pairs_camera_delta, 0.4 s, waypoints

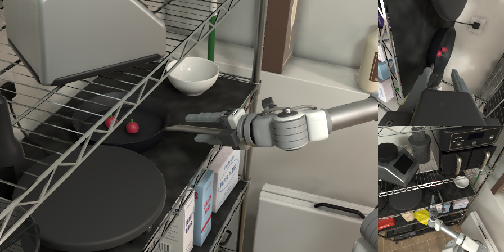R 16 5 1220, -73 -2 68, -38 -82 -43, 44. Camera 801, 2 -83 -56

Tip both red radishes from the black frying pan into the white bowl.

position x=-54 y=-17 z=+34 rotation rx=-15.7 ry=+1.5 rz=+26.5
